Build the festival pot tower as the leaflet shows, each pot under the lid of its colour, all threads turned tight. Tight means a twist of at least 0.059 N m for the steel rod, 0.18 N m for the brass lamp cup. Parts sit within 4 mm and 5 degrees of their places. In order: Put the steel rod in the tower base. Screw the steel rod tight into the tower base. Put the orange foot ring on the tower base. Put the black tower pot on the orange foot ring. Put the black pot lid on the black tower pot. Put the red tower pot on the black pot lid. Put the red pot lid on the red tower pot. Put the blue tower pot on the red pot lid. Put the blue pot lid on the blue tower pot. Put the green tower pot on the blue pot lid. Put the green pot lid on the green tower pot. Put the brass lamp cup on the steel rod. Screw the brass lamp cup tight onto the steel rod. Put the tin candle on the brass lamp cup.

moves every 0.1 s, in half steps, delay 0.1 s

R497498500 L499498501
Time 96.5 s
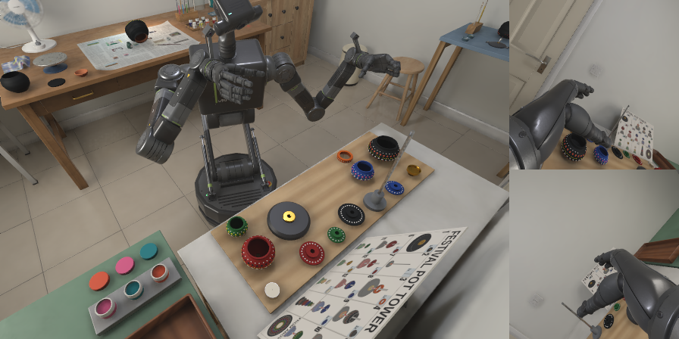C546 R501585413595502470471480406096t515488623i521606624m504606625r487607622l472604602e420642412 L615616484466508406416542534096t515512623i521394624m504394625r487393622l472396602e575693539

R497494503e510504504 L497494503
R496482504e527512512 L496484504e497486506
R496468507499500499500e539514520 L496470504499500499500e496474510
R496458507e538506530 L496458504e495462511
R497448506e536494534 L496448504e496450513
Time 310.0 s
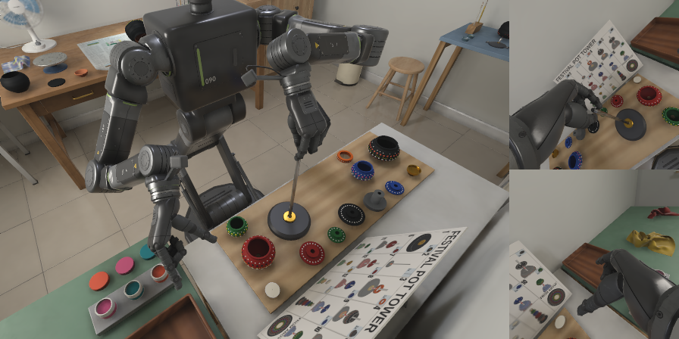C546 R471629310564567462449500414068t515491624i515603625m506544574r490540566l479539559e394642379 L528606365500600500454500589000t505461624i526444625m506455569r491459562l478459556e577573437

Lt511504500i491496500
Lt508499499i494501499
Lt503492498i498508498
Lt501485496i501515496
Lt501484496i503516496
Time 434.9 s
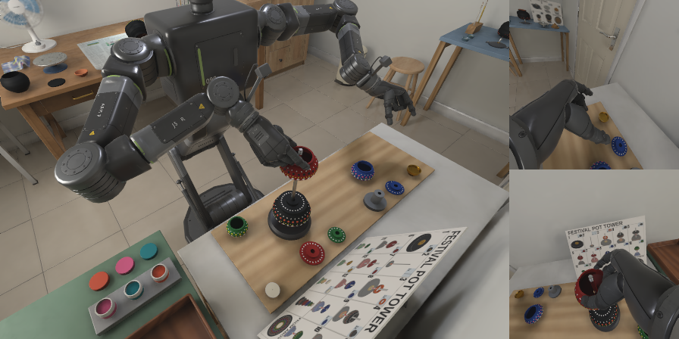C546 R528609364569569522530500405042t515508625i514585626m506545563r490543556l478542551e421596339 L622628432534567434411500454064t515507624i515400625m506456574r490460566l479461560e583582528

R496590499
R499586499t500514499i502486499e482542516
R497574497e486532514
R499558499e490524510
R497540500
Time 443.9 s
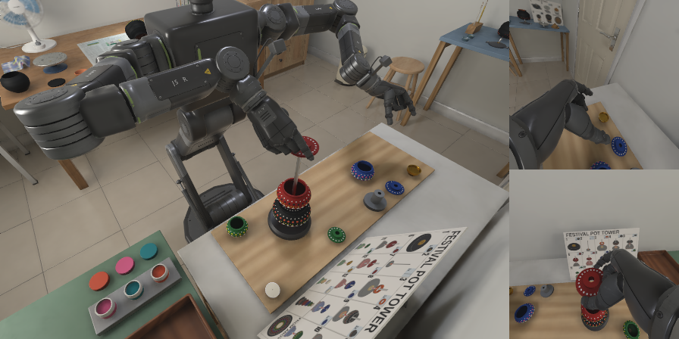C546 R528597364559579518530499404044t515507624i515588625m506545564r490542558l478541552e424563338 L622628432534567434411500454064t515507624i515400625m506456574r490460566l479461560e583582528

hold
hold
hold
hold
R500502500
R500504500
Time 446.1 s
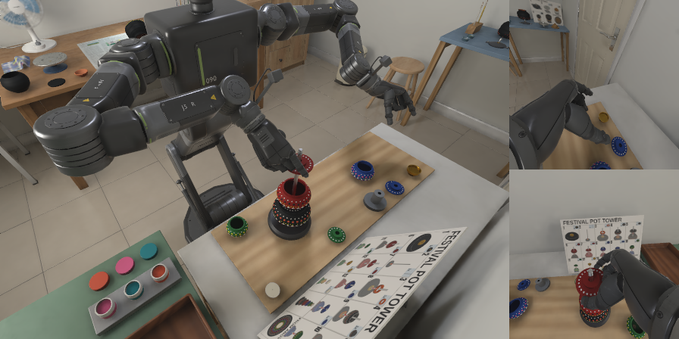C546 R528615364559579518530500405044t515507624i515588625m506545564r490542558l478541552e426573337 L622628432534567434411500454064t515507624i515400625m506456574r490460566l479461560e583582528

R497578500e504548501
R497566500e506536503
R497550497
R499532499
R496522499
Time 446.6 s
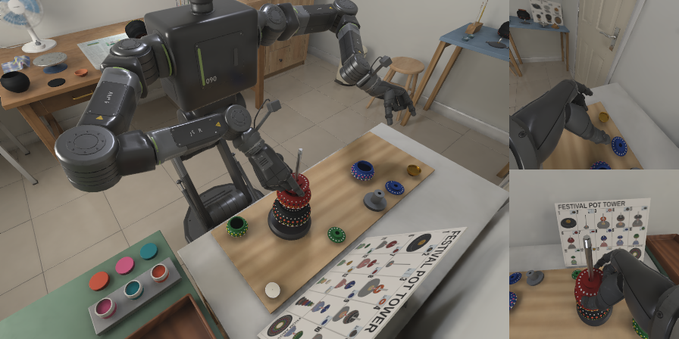C546 R528633364558579518530500405044t515507624i515588625m506545564r490542558l478541552e427585337 L622628432534567434411500454064t515507624i515400625m506456574r490460566l479461560e583582528

R497510500
hold
hold
R497500500501502501500t501506500i501494500 L486510495500502500500t500497500i500503500
Rt500502500i500498500 L471526487500504500500t500491500i500509500
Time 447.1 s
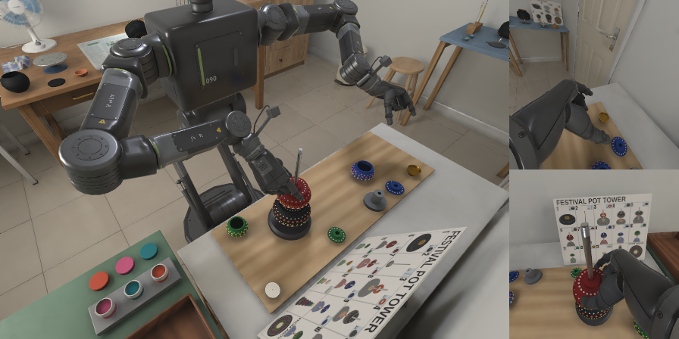C546 R528636365558579518529500404044t515507624i515588625m506545564r490542558l478541552e427586337 L622629432534567434411500454063t515506624i515400625m506456574r490460566l479461560e583582528

R499498499500502500500t500499500i500501500 L453548477501508499500t500497501i500503501
Rt500498500i500501500 L438566472503512500500t500492501i500507501m500500499r500500499l500500499
R499496499t500498500i500502500 L427578466503514500500t500497500i500503500m500500501r499500500l501500500
R496494499t500498500i500502500 L424580464501514501500t500499499i500501499m500500501
R483488495t500494500i500505500m500500502r500500501l500500501 L426578465501514501500t500500499i500500499m500500501r500500501
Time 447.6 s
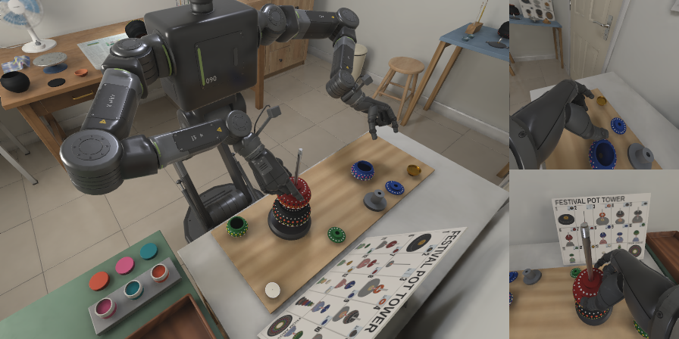C546 R528636364558579518528500404047t515505624i515590625m506545564r490542558l478541552e427586337 L609643426529568432408501462049t515497625i515410626m506457574r490460566l479461559e584589523

R464482488501498499500t500492500i500507500m500499505r500499504 L433570469501512501500t500498499i500502499e505550463
R439470477501500499500m500499507l501498505 L447552477501510501500t500494500i500506500m500500499r500500499l500500499
R421464469501504499500m500499507l501498505e408470504 L463534484t500499500i500501500r500500499l499500500
R410470456500514497500m500500505r500500502l500500503e398474511 L480516492500504500500t499500500r500501500l499500500
R408480443500524497500r500500502l500500503e393488517 Lt500501500r500500501l500500501
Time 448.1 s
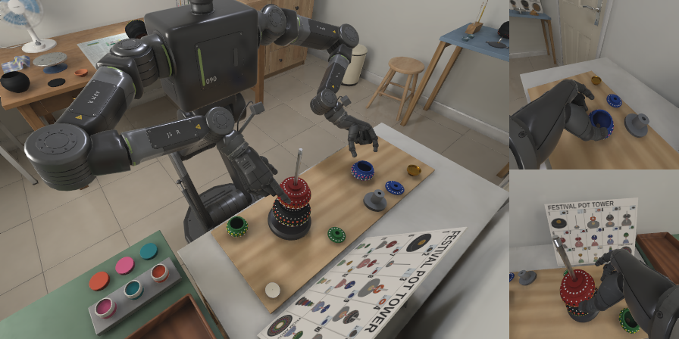C546 R516630360559579517527500404058t515497624i515597625m506543572r490541562l479539557e415582337 L596656420522569431405500469046t515495624i515412625m506456574r490460565l478461559e585601516

R406492430500532494500r500500502e397498527 Ll501500500
R406496422500538494500m500500501r500500502e399500531 L500500500
R405500420500540494500r500500502e408498536
R408500420500540494500e413498539
R408500420498540493500r500500502e419496542
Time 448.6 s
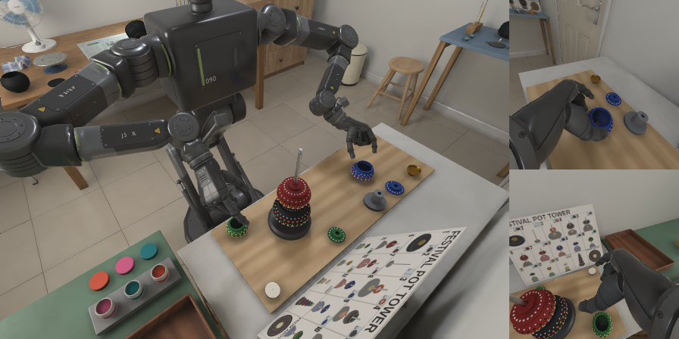C546 R493628342565576499499500400058t515497624i515597625m506544574r490541565l479539559e390581344 L596657420522568430405500470047t515496624i515410625m506456574r490460566l479461560e585601515

R408500420498540493500
R408500420497540494500
R409500422498540496500
R409500422498542496500
R409500419497542494500
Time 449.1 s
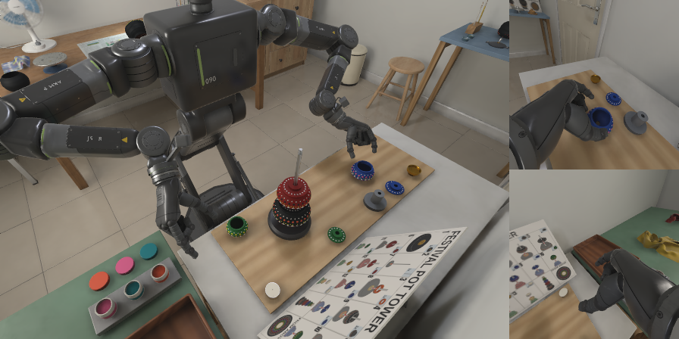C546 R471628323565572476467499406058t515497624i515597625m506544574r490541566l479539559e373580354 L596657420522568430405500470047t515496624i515410625m506456574r490460566l479461560e585601515

R409500419497542494500
R412500422497540494500
R416500426497538494500
R423500433497534494500
R441500446497528497500
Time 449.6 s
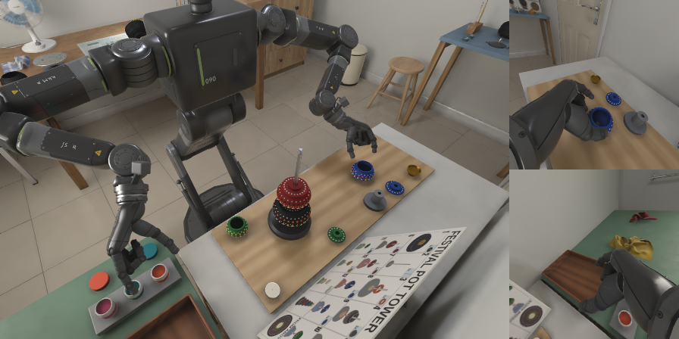C546 R449628303557568455438500422058t515497624i515597625m506544574r490541566l479539559e364579362 L596657420522568430405500470047t515496624i515410625m506456574r490460566l479461560e585601515

R461498463499520499500
R481498482
R493498493
hold
hold
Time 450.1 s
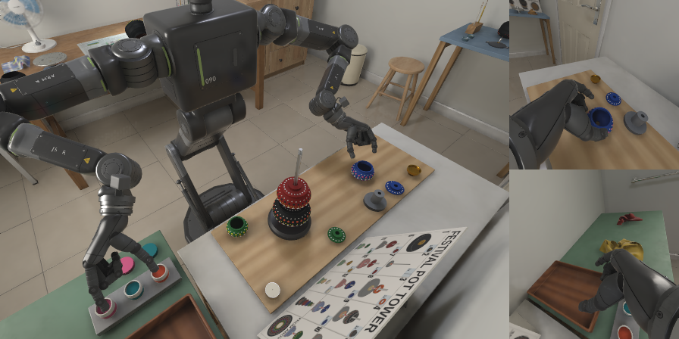C546 R441628297552567448429500429058t515497624i515597625m506544574r490541566l479539559e363578364 L596657420522568430405500470047t515496624i515410625m506456574r490460566l479461560e585601515

R503500500
hold
hold
L503500500
L504500501
hold
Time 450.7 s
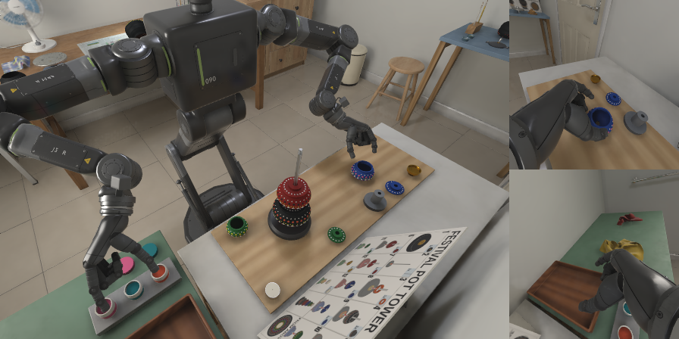C546 R441628297552567448429500429058t515497624i515597625m506544574r490541566l479539559e363578363 L596657420522568430405500470047t515496624i515410625m506456574r490460566l479461560e585601515

L503500500
hold
hold
L504514493t500498500i500502500
L508530486503500500500t500493500i500507500m500500499r500500498l500500499
L508540480t500498500i500502500m500500501r500500499l500500499
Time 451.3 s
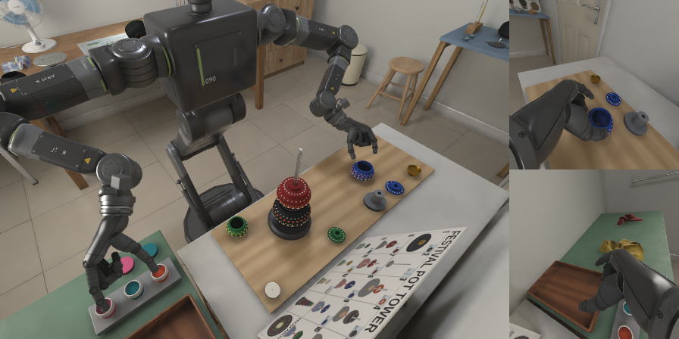C546 R441628297552567448429500429058t515497624i515597625m506544574r490541566l479539559e363578363 L596659419522568430405500470046t515495624i515411625m506456574r490460566l479461560e585602515

L509538479t500501500i500499500m500500501l500500501
L508536480m500500501r500500501l500500501
L507530484
L501518490
L501506496
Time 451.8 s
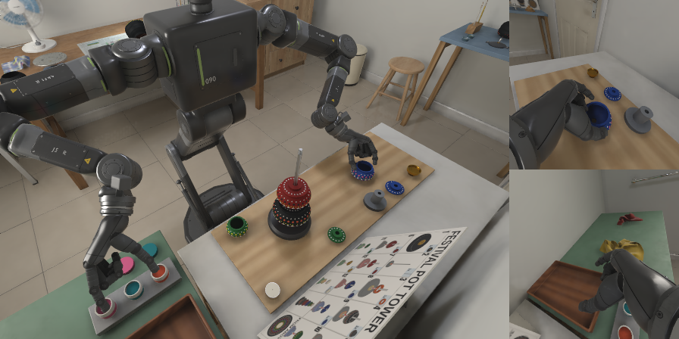C546 R442628297552567448429500429058t515497624i515597625m506544574r490541566l479539559e363578363 L598667415522569431405500470045t515494624i515412625m506457575r490460566l478461560e584608510

hold
hold
L499500499t500495500i500505500
L497500497499500501500
Li500505500
Lt500496500i500505500
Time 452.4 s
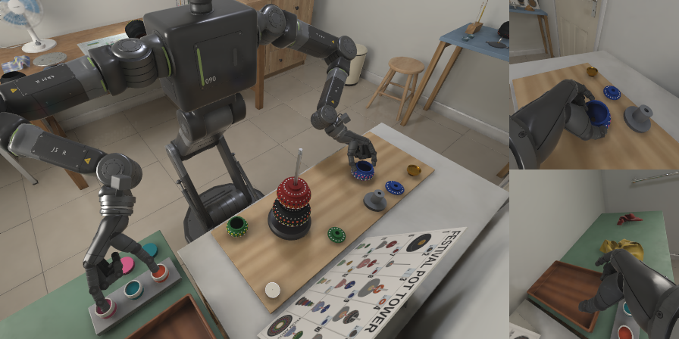C546 R442628297552567448429500429058t515497624i515597625m506544574r490541566l479539559e363578363 L598668414522569431405500470039t515491624i515416625m506457575r490460566l478461560e584609509

Lt500496500i500505500
Li500499500
Lt500499500i500502500
Lt500494500i501508500m500500498r500500498l500500498
Lt500488499i501515499m500500497r500500497l501500497
Lt501486498i502515498m500500497
Lt501484498i501515498m500500497r500500497l501499497
Li501515498m500500497r500500497
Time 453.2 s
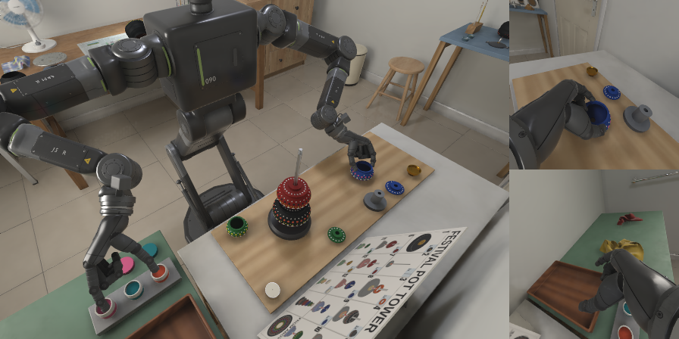C546 R442628297552567448429500429058t515497624i515597625m506544574r490541566l479539559e363578363 L598668414522569431405500470034t515488624i515421626m506456572r490460563l479461557e584609509

Lm500500497l501500498
L501488501m500500497r500500497l500500498
L501470501
L499448499m500500497r500499497l500500498
L494432494500504500500
R500498500 L484422488499508499500m500500497r500499498l500499498e511466505
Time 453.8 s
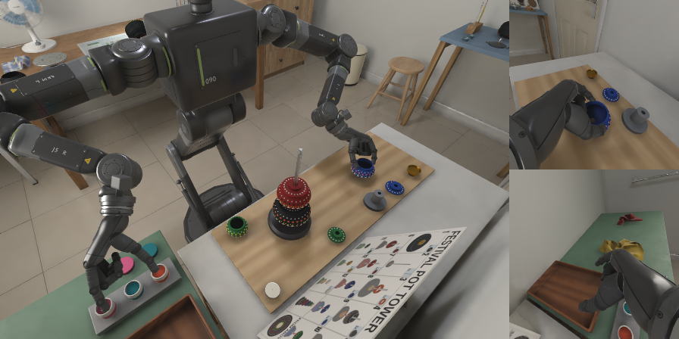C546 R442628297552567448429500429058t515497624i515597625m506544574r490541566l479539559e363578363 L597663414521569431405500470034t515488624i515421625m506456567r490460559l479460554e584607510

L470416477499516499500
L455412466500522500500
L445410459500526500500m500499498r499499499l500499499
L439406453500528500500
L437406451500530500500
